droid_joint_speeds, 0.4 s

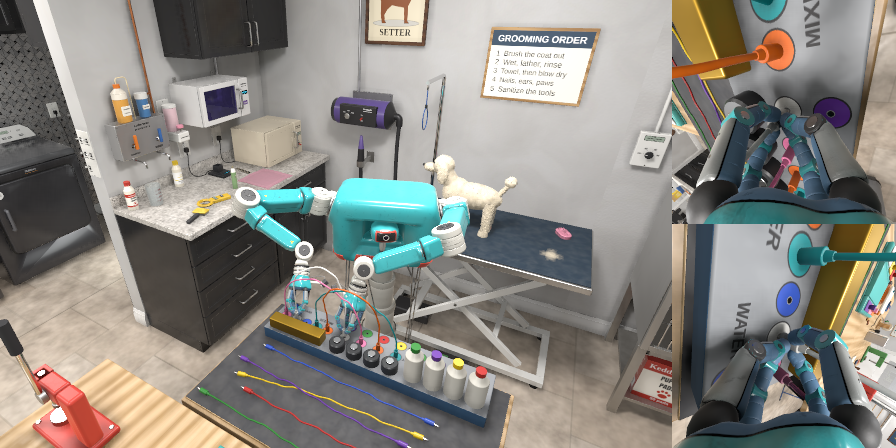R joints 92 74 -107 135 32 -61 146, 464 -263 976, 68 3 -73, 55 -67 49, 2, tips 0 -1 121, 15 0 122, 0 15 123, -8 0 123. L joints 102 17 -94 77 -97 57 -77, 525 -78 984, 39 -20 -90, -89 -33 -31, 5, tips 0 3 122, 14 0 122, 0 -15 122, -6 0 123. Torso joints 469. Base. Camera 1495 82 1923, -86 -17 -48, -19 98 -1

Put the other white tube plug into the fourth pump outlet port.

[0.01, 0.01, 0.01, 0.01, 0.02, -0.01, -0.01, 1.00, 0.000, 0.000, 0.000, 0.000, 0.000, 0.000, 0.000, 0.000, 0.000, 0.000, 0.000, 0.000, 0.01, 0.01, 0.01, 0.01, 0.00, 0.01, 0.00, 1.00, 0.000, 0.000, 0.000, 0.000, 0.000, 0.000, 0.000, 0.000, 0.000, 0.000, 0.000, 0.000, 0.000, 0.000, 0.000, 0.000]
